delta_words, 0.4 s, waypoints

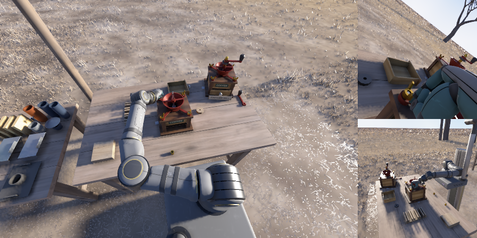R -121 582 563, -2 95 30, 58 -23 78, 0, tips 18 37 68, 14 45 106, 5 37 62. Base. Head -11 54. Camera 1524, 0 81 58, 100 0 0

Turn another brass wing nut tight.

R left 9 away 4 tipaway 2 tipright 1t500500500i501496498m500500500 B500500500 E500499
